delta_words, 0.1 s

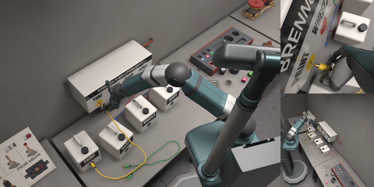R -203 1200 811, -79 60 -10, 53 76 36, 5, tips 18 32 107, 18 58 108, 6 45 62. Base. Camera 1469, 0 79 61, 100 0 0

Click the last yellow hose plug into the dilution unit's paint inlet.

R left 1 up 1 away 2 tipnear 2 cw 2 tipright 3 close 5t499511493i502489494m500500501 B500500500
